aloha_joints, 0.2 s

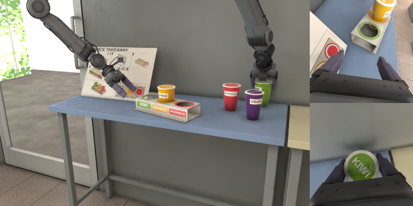R joints 42 45 -99 45 1 12 -100, 545 -454 97, 57 21 -80, 34 -94 0, 82. L joints -37 12 -20 86 -28 -9 151, 127 24 69, 30 -68 -67, -91 -41 0, 94. Torso joints 687. Base. Camera -711 -1023 411, 67 69 -29, 71 -70 -3
[-0.645, 0.208, -0.353, 1.508, -0.491, -0.150, 2.630, 1.00, 0.736, 0.787, -1.722, 0.786, 0.011, 0.217, -1.742, 0.87, 0.687, 0.000, 0.000, 0.000]

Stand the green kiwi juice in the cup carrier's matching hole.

[-0.645, 0.208, -0.353, 1.508, -0.491, -0.150, 2.630, 1.00, 0.736, 0.787, -1.722, 0.786, 0.011, 0.218, -1.742, 0.83, 0.687, 0.000, 0.000, 0.000]
